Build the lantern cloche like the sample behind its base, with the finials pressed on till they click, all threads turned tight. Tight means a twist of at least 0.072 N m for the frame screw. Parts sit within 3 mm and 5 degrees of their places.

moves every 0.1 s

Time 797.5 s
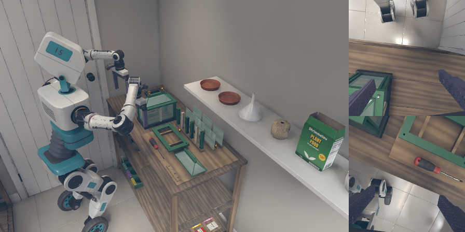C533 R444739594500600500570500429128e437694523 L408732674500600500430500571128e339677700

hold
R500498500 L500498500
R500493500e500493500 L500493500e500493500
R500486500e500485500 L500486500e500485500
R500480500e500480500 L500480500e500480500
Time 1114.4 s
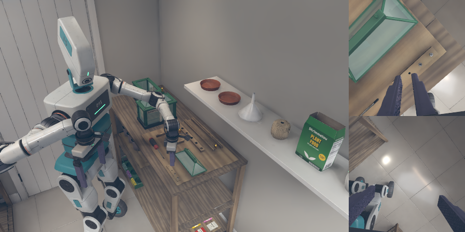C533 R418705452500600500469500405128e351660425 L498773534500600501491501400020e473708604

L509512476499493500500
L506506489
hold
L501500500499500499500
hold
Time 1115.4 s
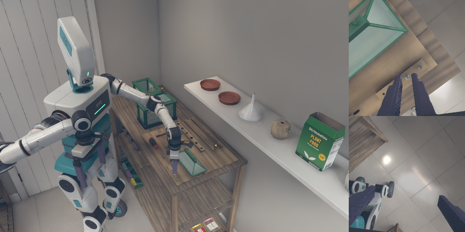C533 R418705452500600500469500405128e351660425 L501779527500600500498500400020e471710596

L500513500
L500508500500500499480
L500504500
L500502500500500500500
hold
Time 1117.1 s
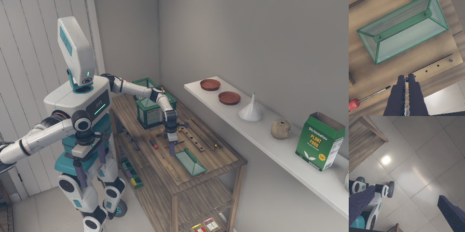C533 R418705452500600500469500405128e351660425 L496764552502600499522499403008e473707623

L488475556501483502500e492489552
L489475556501483501500e489482554
L489475556500484501500e485480552
L488475556500484501500
L488475556501483501500
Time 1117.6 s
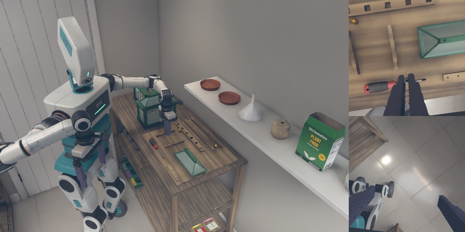C533 R418705452500600500469500405128e351660425 L489750582502600499551498414008e465699652

L488475556501483501500
L489474556501483501500
L489474556500484501500
L489475556500484501500
L488475556500483501500
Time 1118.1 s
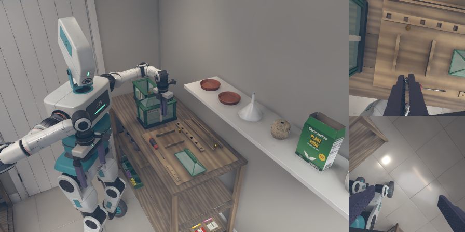C533 R418705452500600500469500405128e351660425 L483736612501600499575499434008e445689675

L488475556501483501500
L489475555501484501500
L489475555500484501500
L489475556500484500500
L489475556501484500500
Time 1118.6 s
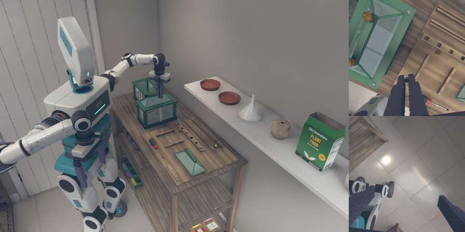C533 R418705452500600500469500405128e351660425 L476722643501600499592499461008e419678688

L490479556501483501500
L491485557501481501500e462478503
L492494558501480500500e458467499
L494502557501480500500e465466495
L497512555501479499500
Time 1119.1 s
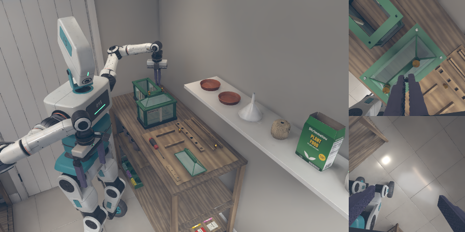C533 R418705452500600500469500405128e351660425 L471716674500600499600500496008e399665688

L499522553501479499500
L501531550501479500500
L502537546501479500500
L504540542501480500500
L504539538501482500500
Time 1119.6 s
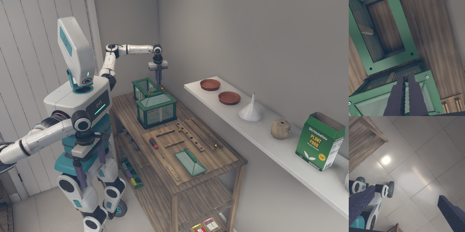C533 R418705452500600500469500405128e351660425 L471733701500600500594500535008e397664688

L503532529501486500500
L503522518501490500500
L502511508e502506501
hold
hold
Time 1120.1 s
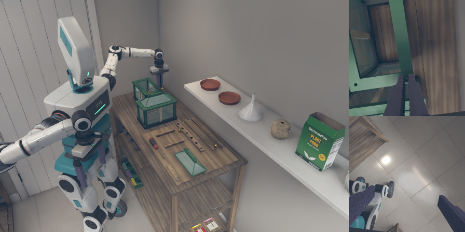C533 R418705452500600500469500405128e351660425 L472743710500600500587500549008e400667689

L500500500500500500500
hold
L500501500499500500500
L500502499499500501500
L501503499499500502500
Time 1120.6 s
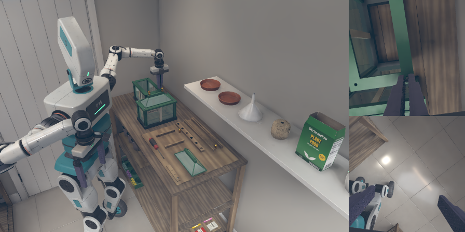C533 R418705452500600500469500405128e351660425 L472744710499600499587501549008e401667689

L501503499499500502500
L500504500499499502500
L500505500499499502500
L500505500499500501500
L500505500
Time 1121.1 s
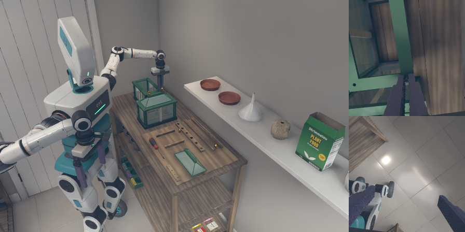C533 R418705452500600500469500405128e351660425 L472746710496600498587504550008e404668689

L500504500
L500504499
L500503500
L500500500
hold
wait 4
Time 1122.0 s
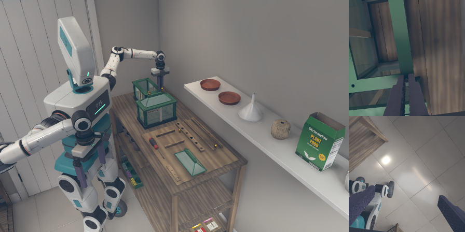C533 R418705452500600500469500405128e351660425 L472747710497600498587504550008e404668689

L500500500499523500500
L500500500498547499500
L500500500498555499500
L499500500498555499500e499505501
L499500500498555499500
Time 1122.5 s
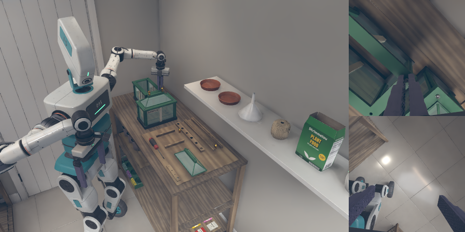C533 R418705452500600500469500405128e351660425 L472747710496600498597503476008e404669689

L499500500498556499500
L499500500498556499500
L500500500497556499500
L500500501497555500500e501507501
L499500501498555499500
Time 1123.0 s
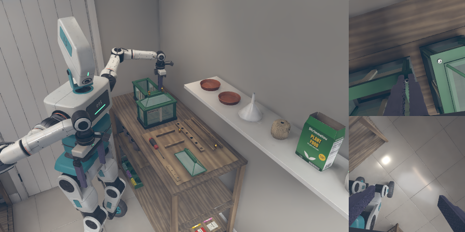C533 R418705452500600500469500405128e351660425 L472747710496600498527499404008e404671689

L499500501498556499500
L499500501498556499500
L500500501497555500500
L500500500497555500500e502506501
L500501500498556499500
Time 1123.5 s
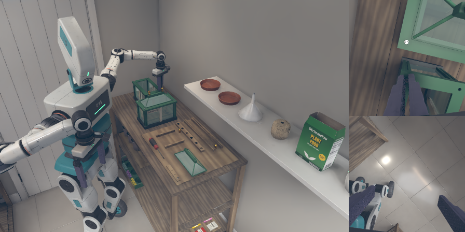C533 R418705452500600500469500405128e351660425 L472747710496600498430496429008e403672690

L500501500498556499500
L500501501498555499500
L501501501497555500500
L501501500497556500500e501505500
L501501500498556499500
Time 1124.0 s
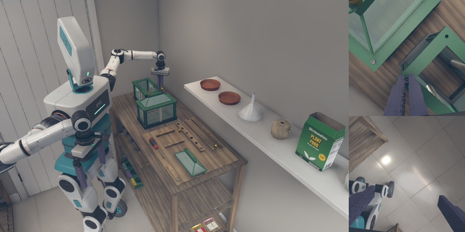C533 R418705452500600500469500405128e351660425 L472747711496600498403497526008e403673690

L500501500498554499500
L500501500498549499510
L501501500499532499500
L501501500499513500500
L500501500500503500500
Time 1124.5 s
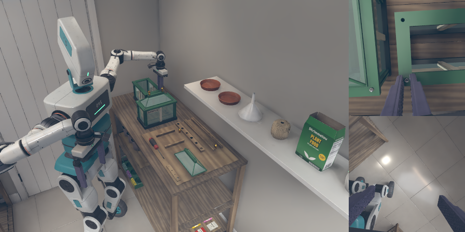C533 R418705452500600500469500405128e351660425 L472747711497600498443500582018e403673690

L500500500
L500499500500500500500
hold
hold
hold
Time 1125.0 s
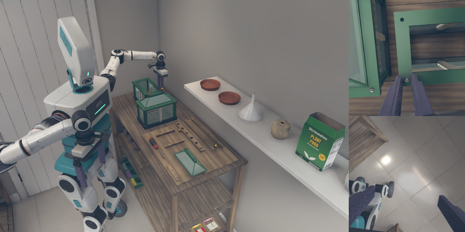C533 R418705452500600500469500405128e351660425 L472747710497600498444499583018e403673690

hold
L500500500501476501500e500502500
L499500500502452501500
L500500500502444501500
L499500500502444501500e500500500
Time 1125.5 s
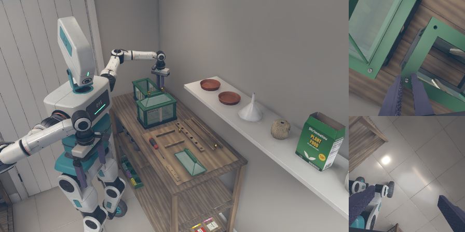C533 R418705452500600500469500405128e351660425 L472747710496600498405497530018e403673690

L499500500502444501500
L499500501503444501500
L500500500503443501500
L500500500502443501500e501500500
L500500500502444501500
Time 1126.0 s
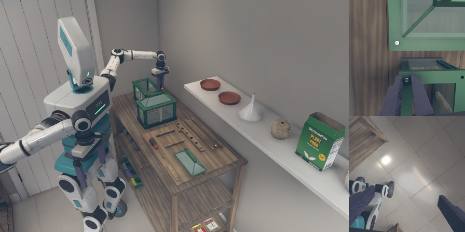C533 R418705452500600500469500405128e351660425 L472747711495600498428495430018e403672690

L500500499502444501500
L499500499503443501500
L499500500503443501500e498500500
L500500500502444500500
L501500499502444500500
